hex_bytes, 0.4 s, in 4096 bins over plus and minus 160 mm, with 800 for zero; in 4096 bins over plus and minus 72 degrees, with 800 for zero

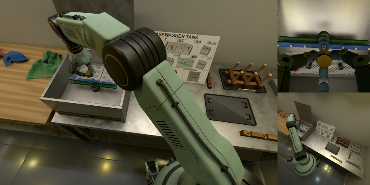R -255 513 437, 0 100 0, -81 0 58, 25, tips 0 -20 145, 18 11 145, -18 10 145. Base. Head -8 58. Camera 736, 0 85 53, 100 0 0

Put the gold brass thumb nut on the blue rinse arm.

7FB7FF98F800800800ED6800800800800800800800800800800800800800800
